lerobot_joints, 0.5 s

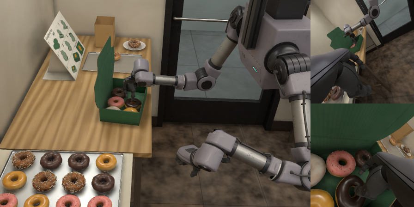R joints 15 7 82 -19 -85 64, 511 -392 892, -6 13 -99, 41 -90 -14, 18, tips 15 23 124, 22 69 126, 5 44 66, -12 41 59, -27 39 54. L joints -7 46 126 86 -78 -52, 360 261 1004, 3 -17 -98, -16 97 -17, 30, tips 15 -16 124, 23 -77 126, 5 -44 74, -11 -40 66, -27 -37 60. Torso joints 559. Base. Camera 682 1144 1922, -16 -81 -57, -99 16 5
{"right_j1.pos": 15.4, "right_j2.pos": 6.9, "right_j3.pos": 82.3, "right_j4.pos": -19.3, "right_j5.pos": -84.9, "right_j6.pos": 63.9, "right_grip.pos": 19, "right_thumb_x.pos": 14.6, "right_thumb_y.pos": 23.0, "right_thumb_z.pos": 124.2, "right_index_x.pos": 22.4, "right_index_y.pos": 68.6, "right_index_z.pos": 125.5, "right_middle_x.pos": 5.0, "right_middle_y.pos": 44.0, "right_middle_z.pos": 65.9, "right_ring_x.pos": -11.6, "right_ring_y.pos": 41.1, "right_ring_z.pos": 58.8, "right_little_x.pos": -27.4, "right_little_y.pos": 38.6, "right_little_z.pos": 53.7, "left_j1.pos": -7.2, "left_j2.pos": 45.9, "left_j3.pos": 125.7, "left_j4.pos": 85.7, "left_j5.pos": -78.3, "left_j6.pos": -52.3, "left_grip.pos": 31, "left_thumb_x.pos": 14.8, "left_thumb_y.pos": -15.7, "left_thumb_z.pos": 124.5, "left_index_x.pos": 23.2, "left_index_y.pos": -76.8, "left_index_z.pos": 125.5, "left_middle_x.pos": 5.0, "left_middle_y.pos": -43.8, "left_middle_z.pos": 74.3, "left_ring_x.pos": -11.3, "left_ring_y.pos": -40.2, "left_ring_z.pos": 66.2, "left_little_x.pos": -27.0, "left_little_y.pos": -37.4, "left_little_z.pos": 59.7, "t1.pos": 559.1, "forward.pos": 0.0, "left.pos": 0.0, "turn_left.pos": 0.0}

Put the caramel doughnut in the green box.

{"right_j1.pos": 11.6, "right_j2.pos": 11.7, "right_j3.pos": 98.9, "right_j4.pos": -8.9, "right_j5.pos": -89.7, "right_j6.pos": 43.9, "right_grip.pos": 29, "right_thumb_x.pos": 14.6, "right_thumb_y.pos": 17.0, "right_thumb_z.pos": 124.3, "right_index_x.pos": 22.7, "right_index_y.pos": 75.1, "right_index_z.pos": 125.6, "right_middle_x.pos": 5.0, "right_middle_y.pos": 43.8, "right_middle_z.pos": 73.8, "right_ring_x.pos": -11.5, "right_ring_y.pos": 40.0, "right_ring_z.pos": 64.5, "right_little_x.pos": -27.2, "right_little_y.pos": 37.5, "right_little_z.pos": 58.6, "left_j1.pos": -7.2, "left_j2.pos": 45.9, "left_j3.pos": 125.7, "left_j4.pos": 85.6, "left_j5.pos": -78.4, "left_j6.pos": -52.3, "left_grip.pos": 31, "left_thumb_x.pos": 14.9, "left_thumb_y.pos": -15.2, "left_thumb_z.pos": 124.5, "left_index_x.pos": 23.1, "left_index_y.pos": -76.9, "left_index_z.pos": 125.5, "left_middle_x.pos": 5.0, "left_middle_y.pos": -43.7, "left_middle_z.pos": 74.2, "left_ring_x.pos": -11.2, "left_ring_y.pos": -40.2, "left_ring_z.pos": 66.1, "left_little_x.pos": -26.8, "left_little_y.pos": -37.4, "left_little_z.pos": 59.9, "t1.pos": 559.0, "forward.pos": 0.1, "left.pos": -0.1, "turn_left.pos": 0.0}
